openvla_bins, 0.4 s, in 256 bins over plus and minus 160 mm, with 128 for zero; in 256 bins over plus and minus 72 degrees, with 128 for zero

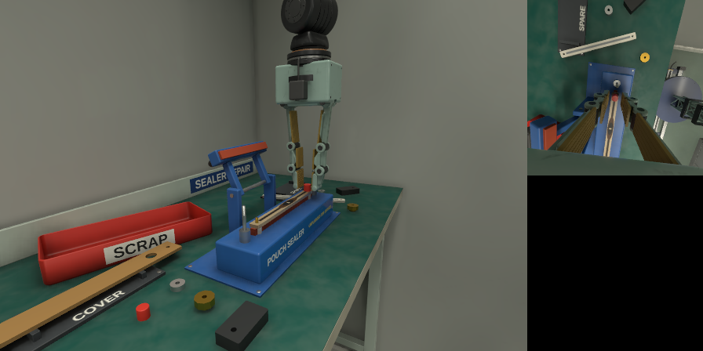R 99 6 638, 2 98 22, 85 10 -52, 31. Camera 257, -3 -97 -23

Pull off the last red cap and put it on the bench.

128 129 128 128 128 128 45
